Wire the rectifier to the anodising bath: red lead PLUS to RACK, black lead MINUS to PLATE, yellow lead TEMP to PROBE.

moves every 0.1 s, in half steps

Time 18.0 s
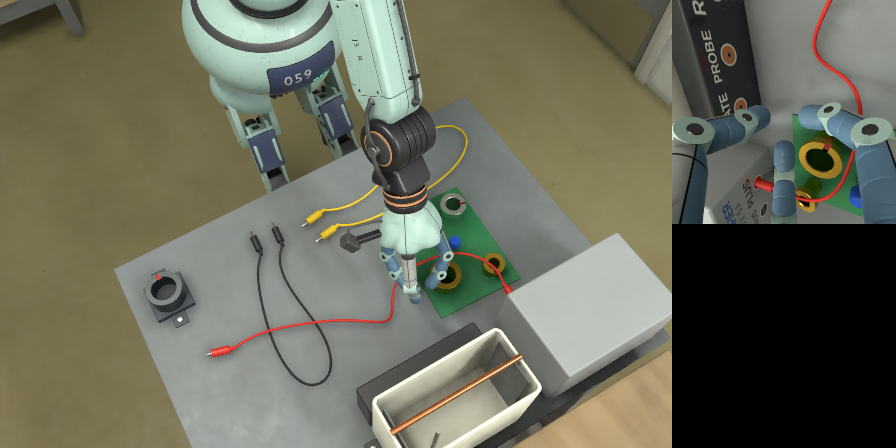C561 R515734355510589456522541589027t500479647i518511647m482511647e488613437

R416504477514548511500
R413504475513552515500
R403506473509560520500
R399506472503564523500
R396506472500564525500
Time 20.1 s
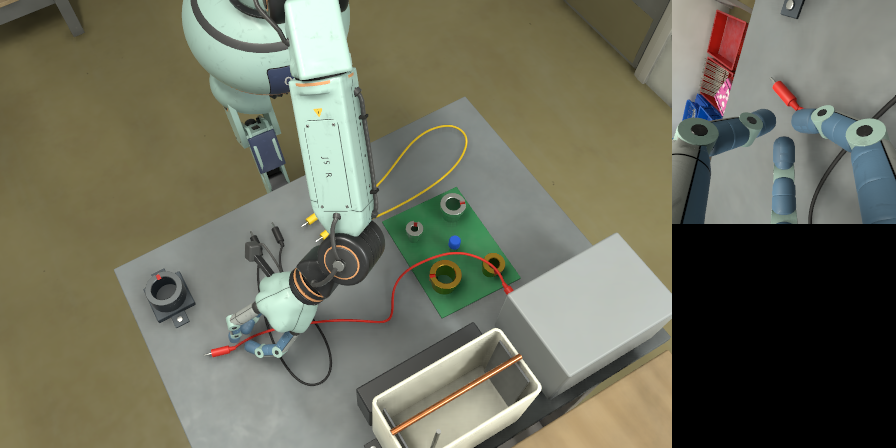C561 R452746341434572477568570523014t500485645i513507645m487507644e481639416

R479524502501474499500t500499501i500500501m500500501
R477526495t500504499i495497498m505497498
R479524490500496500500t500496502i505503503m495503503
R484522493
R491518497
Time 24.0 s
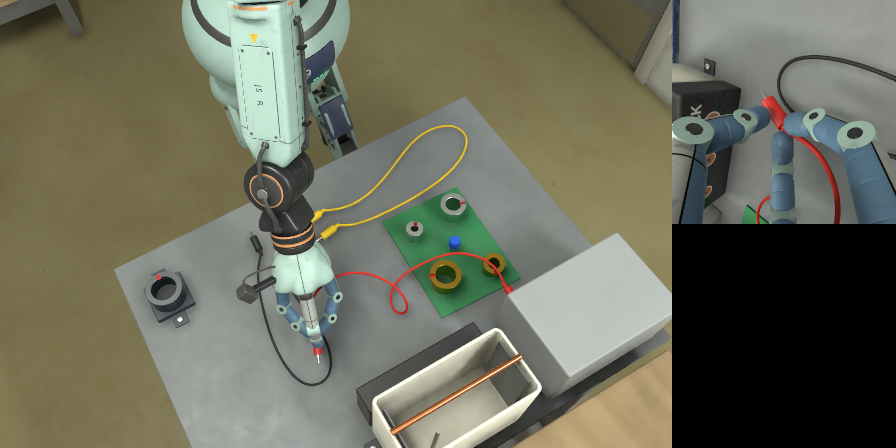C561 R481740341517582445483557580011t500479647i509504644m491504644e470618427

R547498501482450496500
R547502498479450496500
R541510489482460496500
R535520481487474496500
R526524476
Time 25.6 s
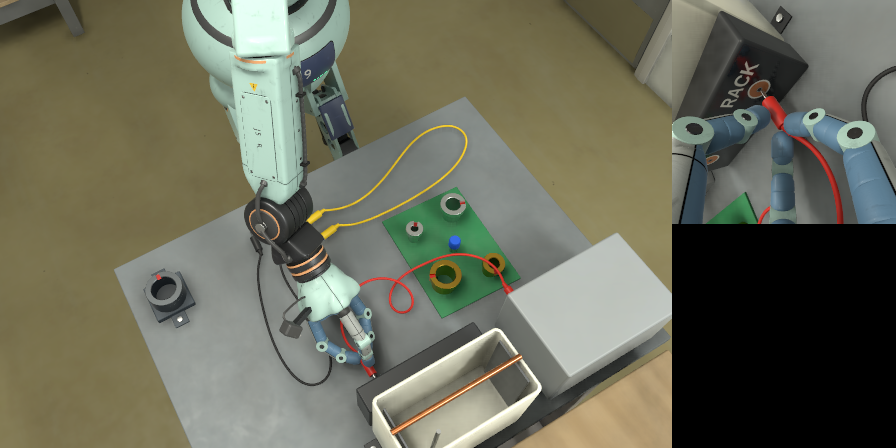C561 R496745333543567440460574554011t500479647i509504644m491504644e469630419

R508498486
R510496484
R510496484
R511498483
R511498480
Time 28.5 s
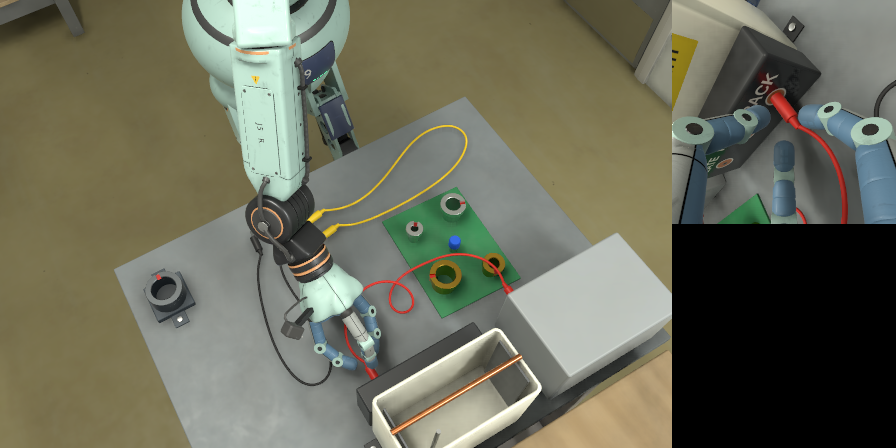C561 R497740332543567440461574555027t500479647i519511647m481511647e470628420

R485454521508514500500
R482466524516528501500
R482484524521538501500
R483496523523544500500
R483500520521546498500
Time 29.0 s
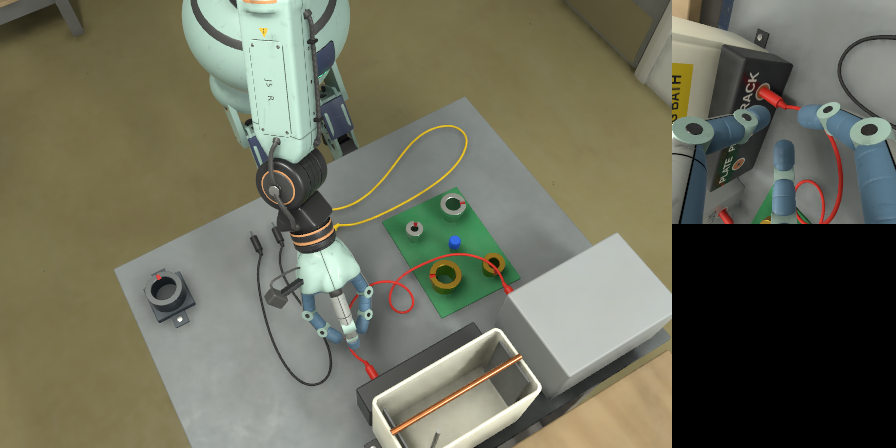C561 R492734338525577441482563575026t500479647i518510647m482511647e472617428

R483502520520546500500
R485500519517546500500
R485502519516546501500
R485502519516546501500
R485502519513546501500
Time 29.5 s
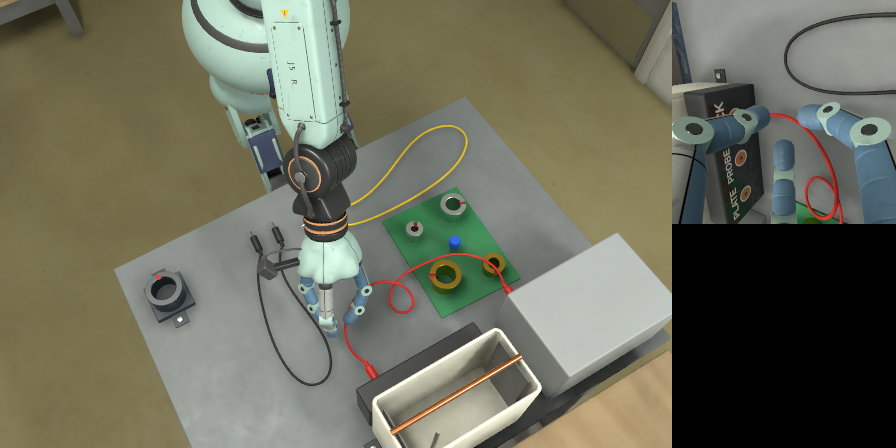C561 R486735343501585448517551584026t500479647i518510647m482511647e476614431

R483502520513548501500
R481502520513552501500
R481504520510558501500
R478504523509564503500
R476502524510568504500
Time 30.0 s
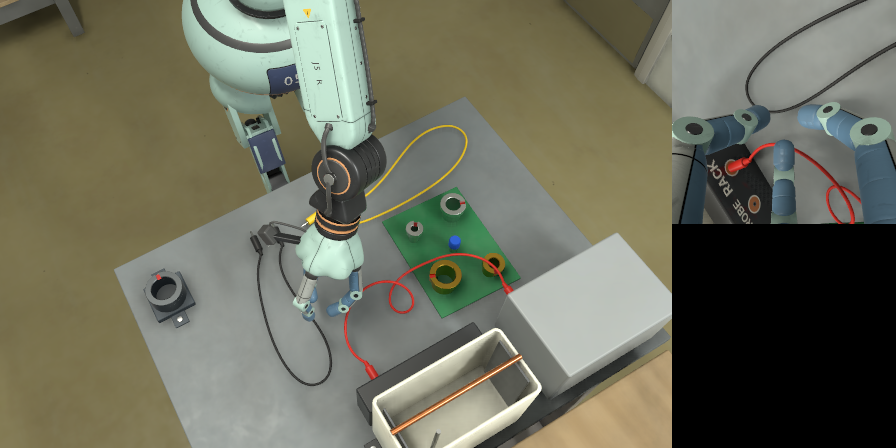C561 R480735350476590463559543568026t500479647i518510647m482511647e480615431

R476502524510570504500
R476504524509572506500
R478504523506570508500
R478504523504570510500
R476504522504570510500
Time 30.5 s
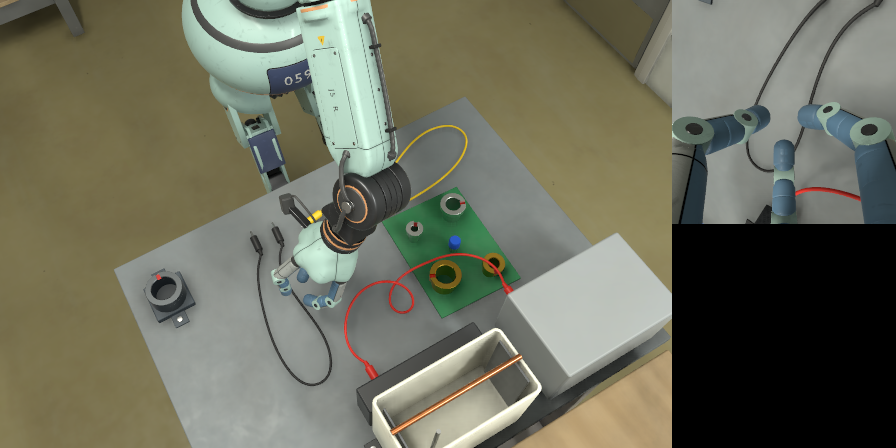C561 R473736357456589493587545519026t500479647i518510647m482511647e483623426

R476504522506570511500
R476504522504570513500
R475504523504570515500
R473504522506568517500
R475506520507568518500
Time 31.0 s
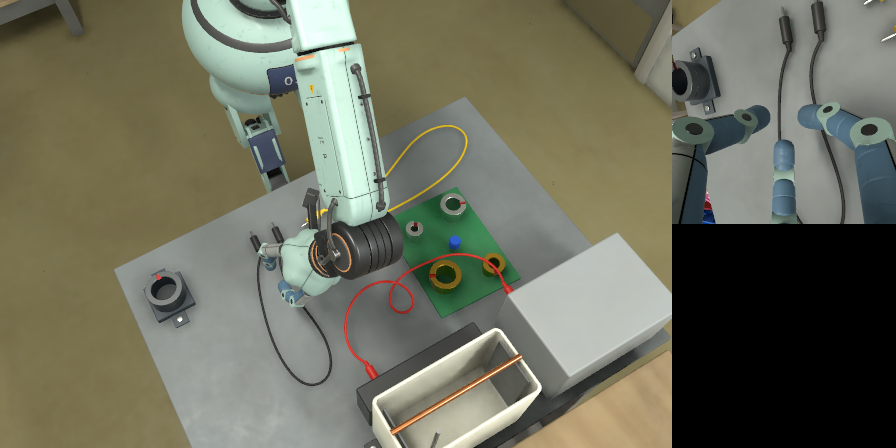C561 R467737365451583528576556466026t500479647i518510647m482511647e482635418

R473506522507570521500
R475510523507564521500
R478518523509552517500
R481524520507540513500
R485528516504522507500
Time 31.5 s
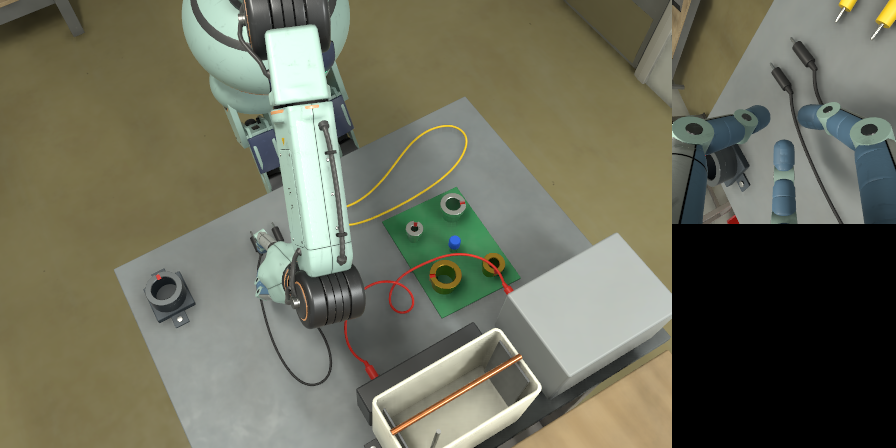C561 R461741371461573556543568441026t500479647i518510647m482511647e476650410

R490526510501510504500
R496514504
R499504501
hold
hold
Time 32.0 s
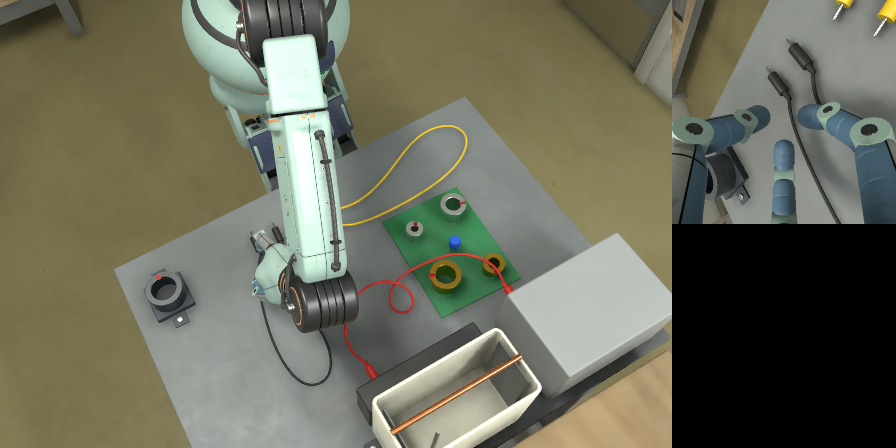C561 R460744372461572557540569440026t500479647i518510647m482511647e475652409

R496504504500512500500t500501500i497499499m503498499
R489508509500524500500t500506498i492495496m509495496
R486510512500530500500t500503499i496498498m504498498
R486510512500532500500t500507497i491495496m509495496
R486510512500532500500t500501500i500500501m500500501
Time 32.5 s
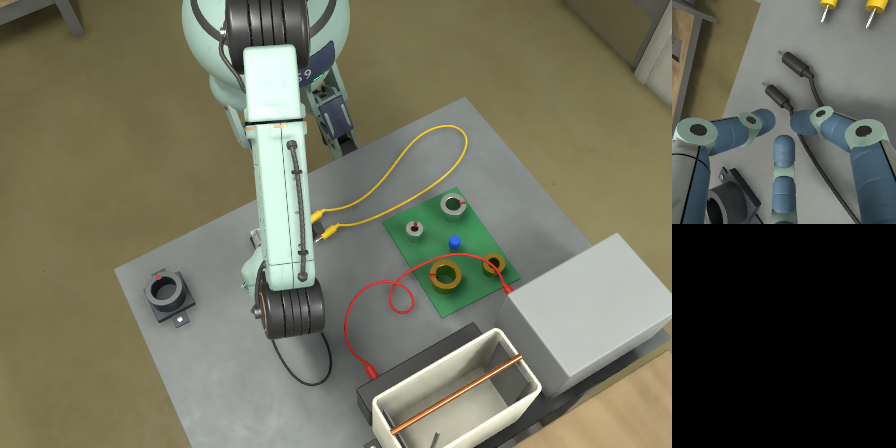C561 R458746375473572564527569433014t500483645i513507644m488507644e470654408

R487510510500530500500t500504498i495497498m505497498
R487510510500530500500t500497502i505503503m494503503
R487510513500528500500t500497502
R492516520500518500500
R495522526
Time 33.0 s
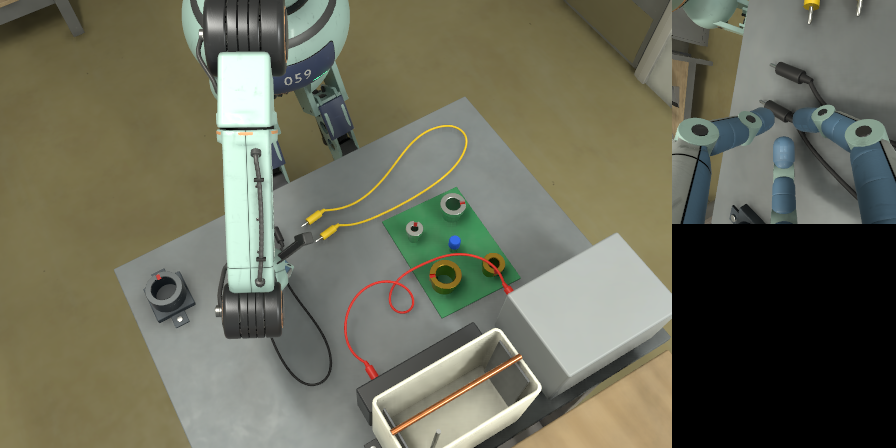C561 R455750379490572569510569429019t500482646i515509646m485509646e463655407

R496522521
R499520513
R499518507
R499514501
R500510500
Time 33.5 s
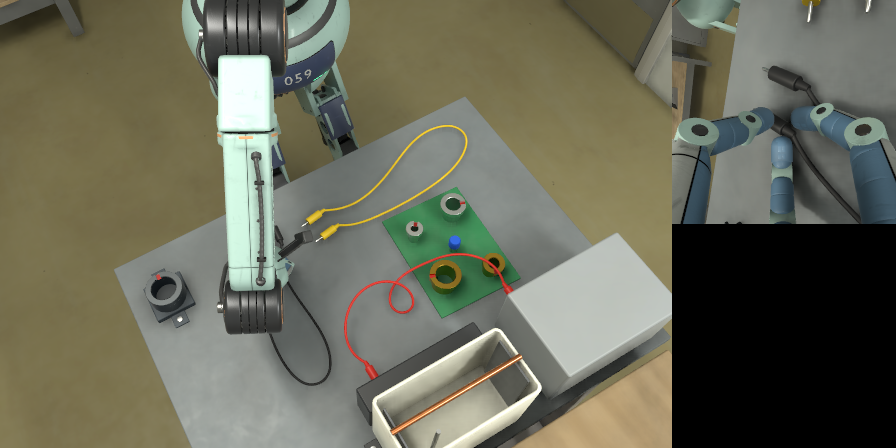C561 R455754381490572569510569428018t500482647i515506646m485506646e463655407

Rm499503501
Ri501505501m499504501
Ri501506502m499505502
Rt500497500i491498500m509498500
Ri486496493m514496493
Ri487496493m513496493
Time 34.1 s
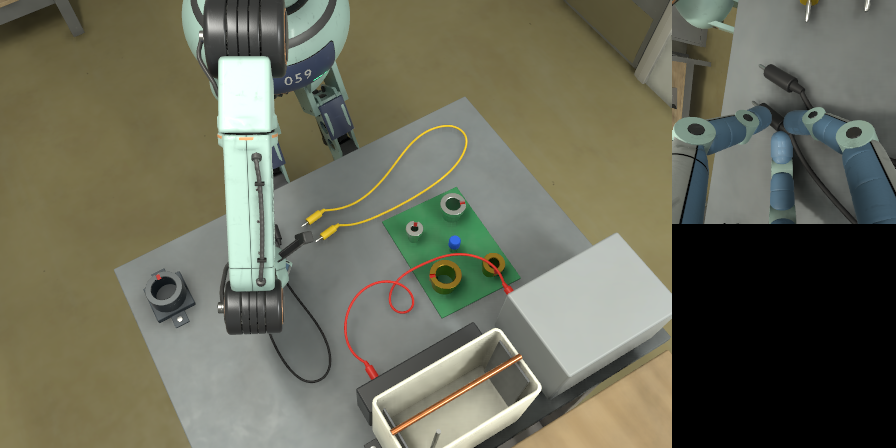C561 R455755382490572569510569429010t500480647i509502644m491503644e463656407

Ri492500496m506500497
Ri492502497m506501498
hold
Ri493501497m508499497
hold
hold
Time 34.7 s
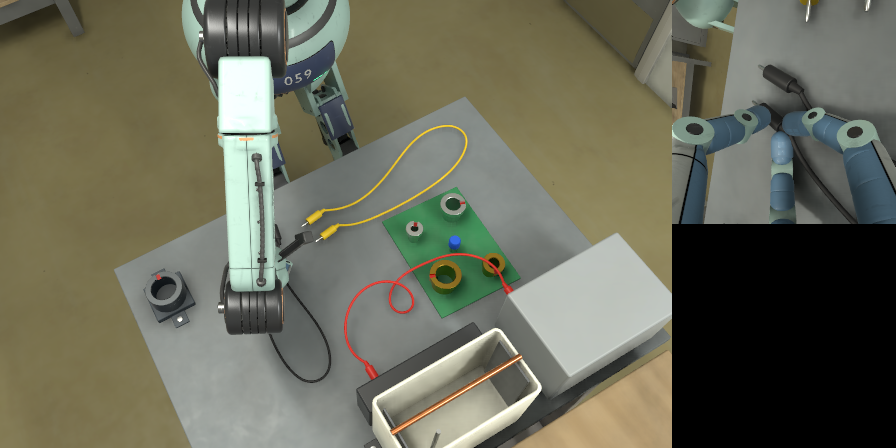C561 R455755382490572569510569429010t500479647i509503643m491503644e463656407

hold
R500488500
R500474500
R500454500500498500500
R500440503501494499500
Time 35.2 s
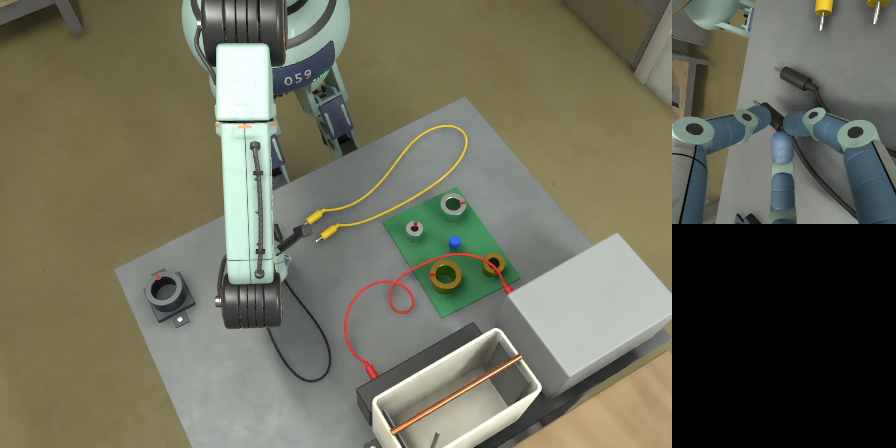C561 R455748382489572568511569429011t500479647i509503644m491504644e463652408

R502424507501484499500
R503410511501474499500
R506398517501466499500
R509390520501460499500
R510390521503456497500
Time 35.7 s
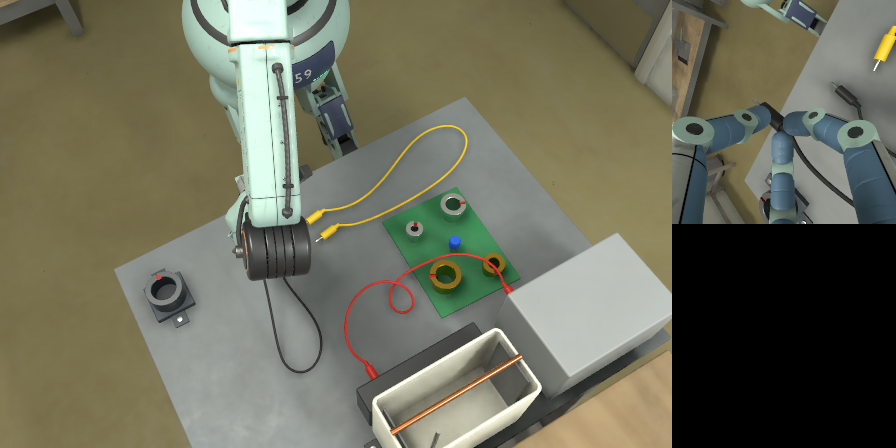C561 R456721386471572563532569435011t500479647i509503644m491504644e469631418

R510390521503454497500
R513392524503454497500
R520394525504452499500
R526398528503450500500
R534398531503448500500
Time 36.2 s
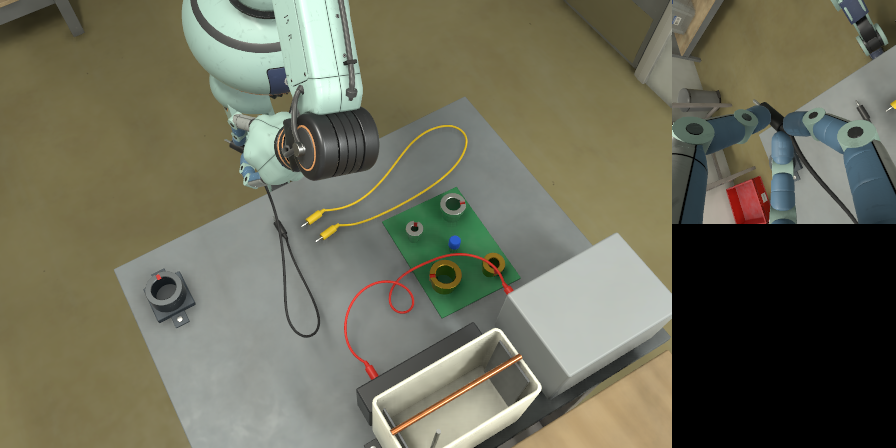C561 R460692392447572545559569458011t500479647i509503644m491504644e476609437

R544404535504446499500
R556414537506444500500
R570426540506442500500
R580442541506442500500
R590462542506444500500
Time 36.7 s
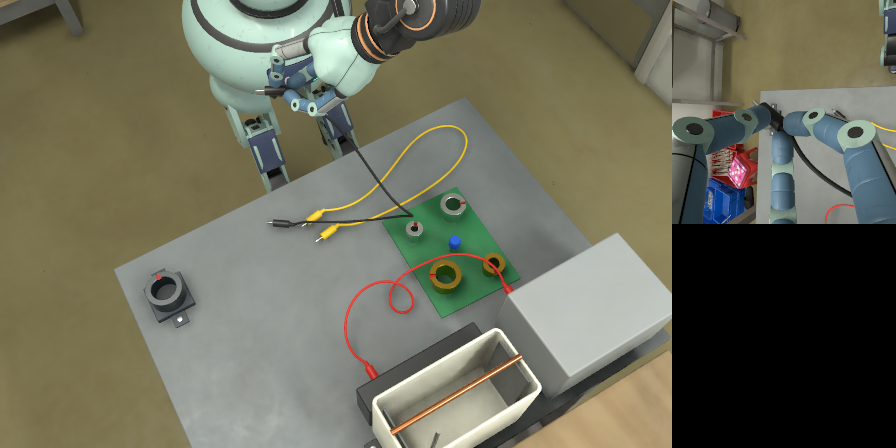C561 R478672402431571513572570497011t500479647i509503644m491504644e480594461

R595480542503446500500
R601494539503448500500
R604504537504450501500
R602518532506452500500
R602526529504454499500
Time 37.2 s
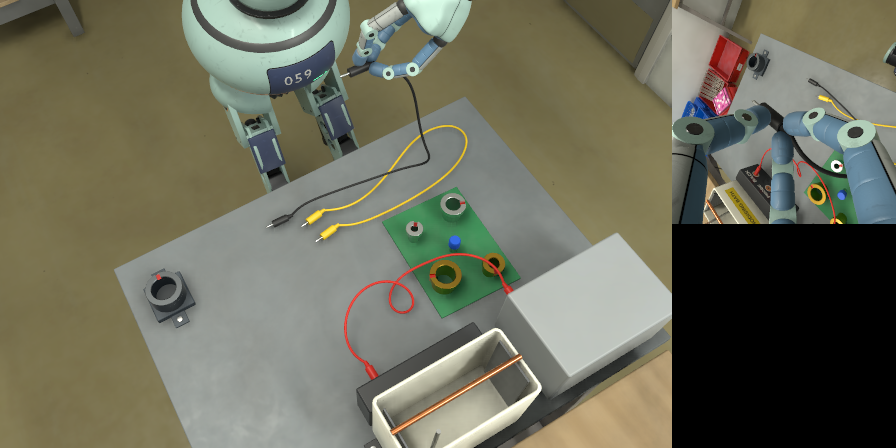C561 R506673411432571482564570533011t500479647i509503644m491504644e485592471

R602534527503454500500
R601540520503454500500
R598548514503454500500
R596554507503452500500
R590562499501450501500
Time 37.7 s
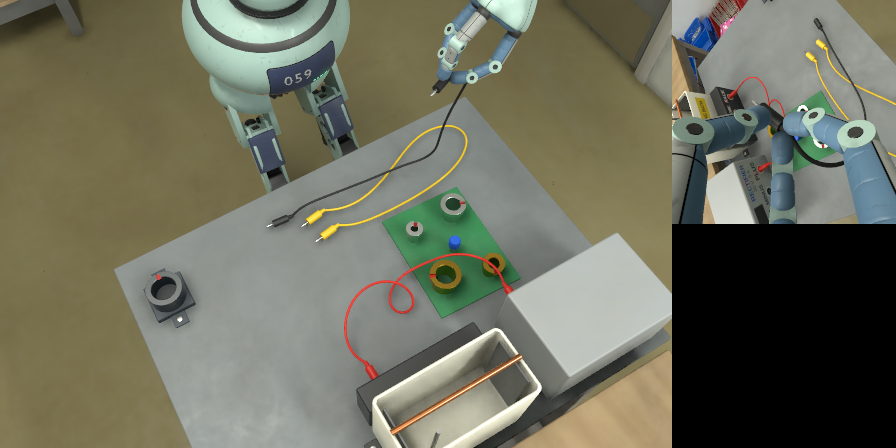C561 R533685415445571456542570558011t500479647i509503644m491504644e497596472

R585568490501448501500
R576574476503446503500
R567578465503446503500
R556582454501444501500
R547584446501444501500
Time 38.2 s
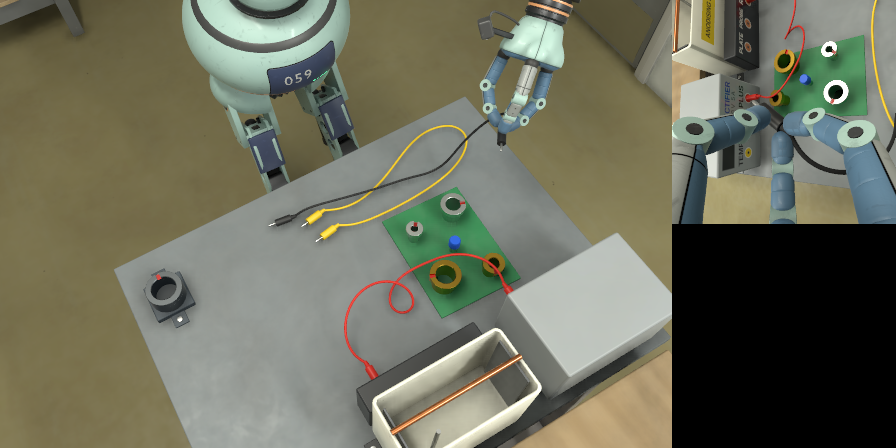C561 R552705406470570435506569572011t500479647i509503644m491504644e509603470

R537584439501446501500
R530586432500448500500
R523584428500450500500
R517582428499450501500
R510580429499454501500
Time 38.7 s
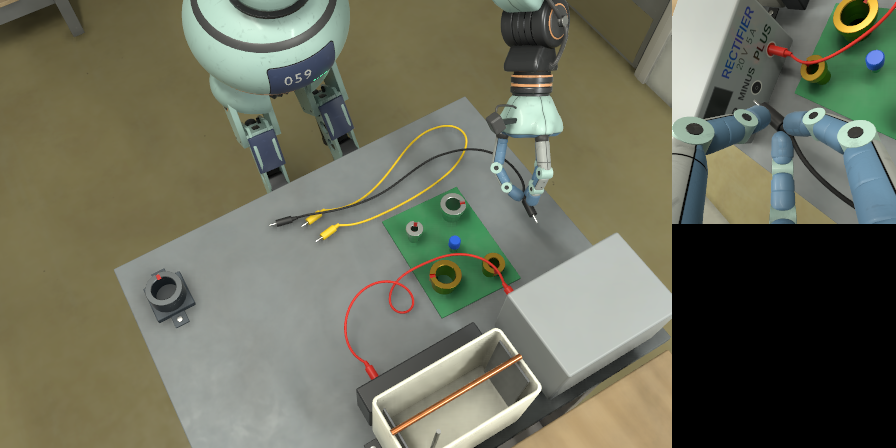C561 R561727388501569428471569566011t500479647i509503644m491504644e514613459

R507578432501460501500
R505570441501470501500
R499556452500484500500
R498542465501492499500
R498528476
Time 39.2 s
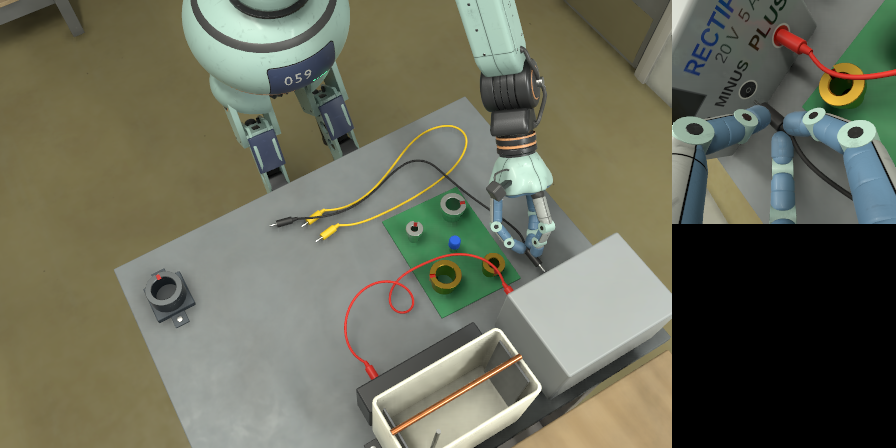C561 R562743375514570430458568560011t500479647i509503644m491504644e517624447

R497514486
hold
hold
hold
R504500496496502499500
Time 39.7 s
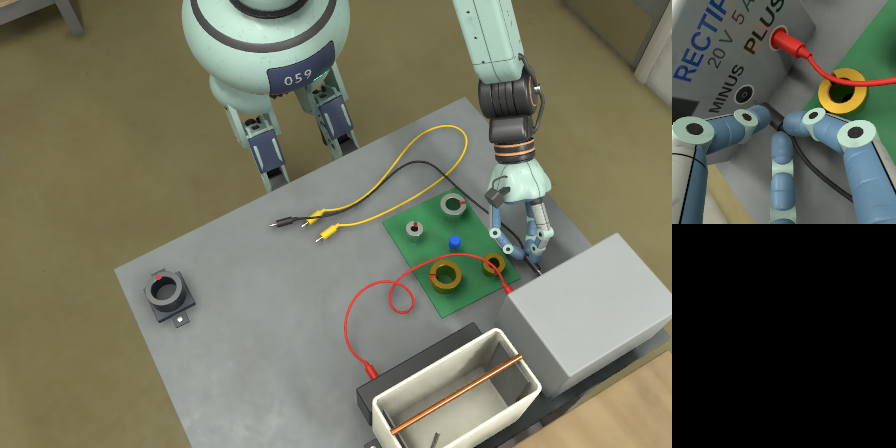C561 R562744374514570430458568560011t500479647i509503644m491504644e517626445

R507502493494504497500
R508504494494504497500
R508504494494502497500
R508502491
R507500487
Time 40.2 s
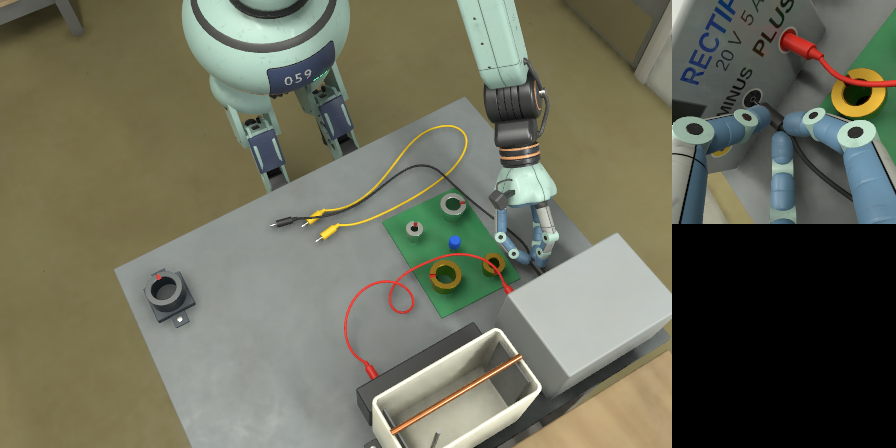C561 R565745372514567427461572558011t500479647i509503644m491504644e519628445

R507498487
R508496486
R508496483
R510498481
R511498480
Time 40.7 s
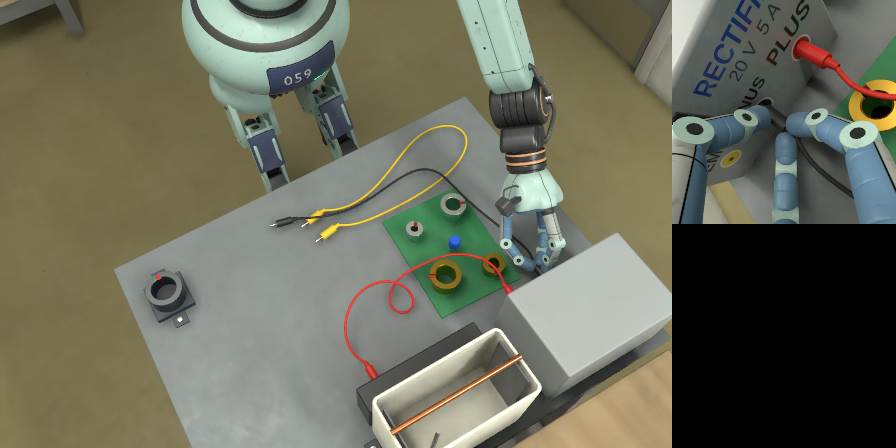C561 R566744369514567427461571558013t500479647i509505644m492508644e519630444

R511498480m507494496
R510498481499502499500m506492496
R508500483m506491496
R505500486
Rm505490496
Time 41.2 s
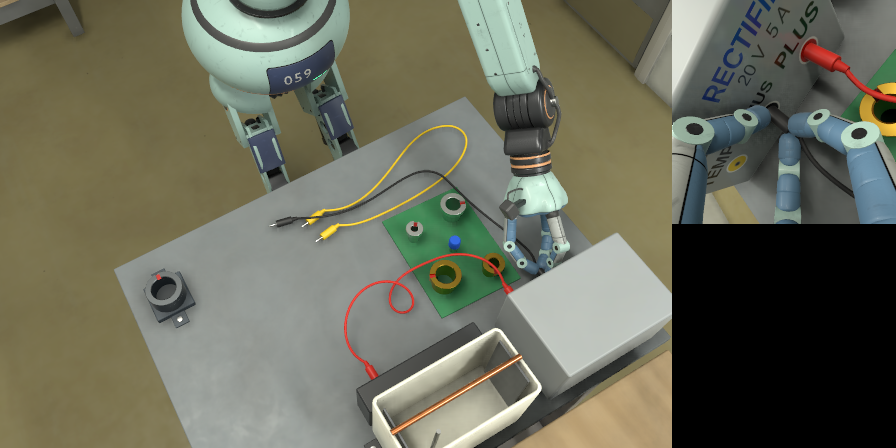C561 R567744368514567427461571558014t500479647i510507644m493510644e519631443

Rm505489496
hold
R504500487
R501502493
R497502500
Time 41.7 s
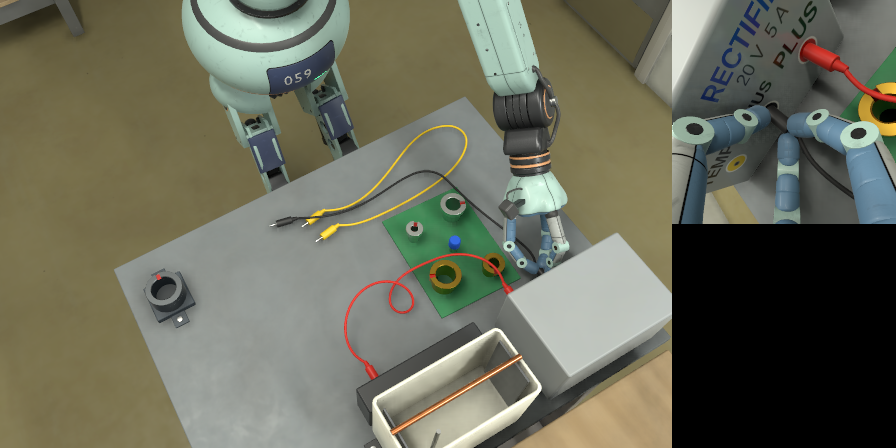C561 R567744368514567427461571558013t500479647i509506644m492508644e519630443

R494504503
R494504506
R496502504i492500497m507494496
Ri492500497m508496496
Ri492500496m508497496
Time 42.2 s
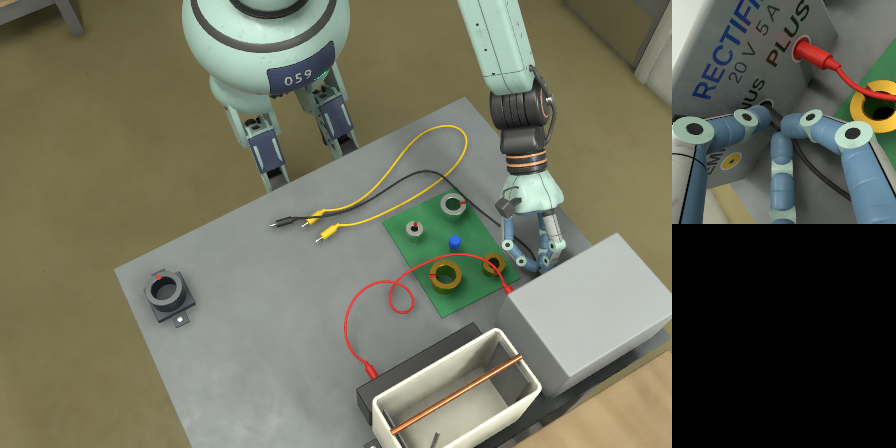C561 R566744369514566427462572558010t500479647i507502643m490504645e519630444

Ri492500496
Rm509498496
hold
R499500501
hold
R500500503
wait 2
